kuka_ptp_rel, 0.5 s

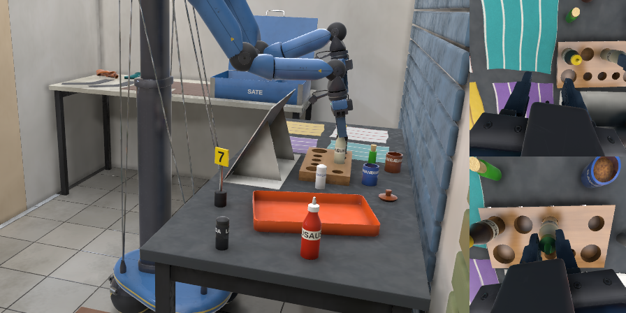R joints -18 27 63 -2 -79 9, 618 -51 145, 20 3 -98, 16 -99 1, 25. L joints -6 22 92 1 -103 -5, 600 160 262, 20 -4 -98, -19 -98 0, 48. Torso joints 841. Base. Camera 654 -1822 568, -22 93 -29, 97 24 4

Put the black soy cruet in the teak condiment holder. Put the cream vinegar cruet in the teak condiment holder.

R: PTP_REL {A1 0.01, A2 0.29, A3 -2.26, A4 -0.01, A5 1.94, A6 0.06}
R: GRIP(19.5)
L: PTP_REL {A1 0.01, A2 0.06, A3 -0.13, A4 0.00, A5 0.05, A6 -0.01}
